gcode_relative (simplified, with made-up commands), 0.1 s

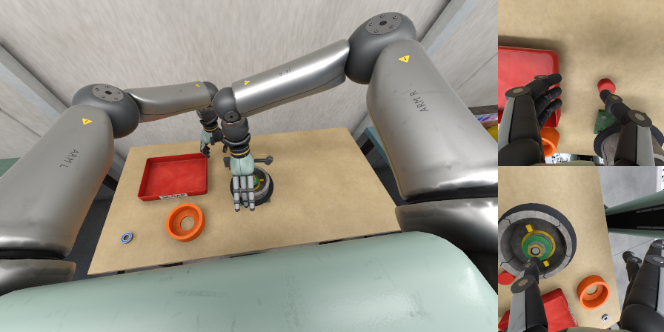R 395 -39 201, -32 -10 -94, -93 19 30, 126, tips 0 -76 145, 23 101 131, 0 74 147, -23 101 131. L 648 81 113, 0 2 -100, 0 -100 -2, 60, tips 0 39 145, 23 -38 146, 0 -38 147, -23 -38 146. Base. Head -7 56. Camera 127 -9 739, 55 -7 -83, -13 -99 0

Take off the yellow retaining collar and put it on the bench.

T1 G91 G1 X8.6 Y-8.1 Z2.9 A-2.8 B-2.4 C2.0 S126.1
T2 G91 G1 X0.0 Y0.0 Z0.0 A0.0 B0.0 C0.0 S60.0
